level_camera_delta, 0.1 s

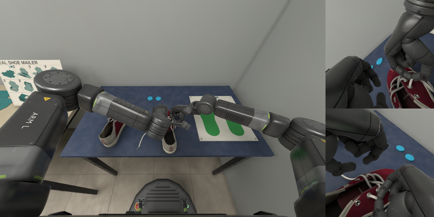R 62 523 356, -30 93 -22, -60 0 80, 0, tips 18 38 107, 19 51 109, 7 44 64, -10 42 58, -22 41 52. L 1 479 344, -2 97 25, -7 25 -97, 4, tips 17 -33 107, 18 -61 108, 6 -44 74, -10 -40 66, -21 -39 60. Base. Head 0 46. Camera 600, 0 76 65, 100 0 0

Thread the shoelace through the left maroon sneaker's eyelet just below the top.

R500500500t500505497i501495497m500500500r500500500l500500500 L510512494505483500501t500501499i500500500m500500500r500500500l500500500 B500500500
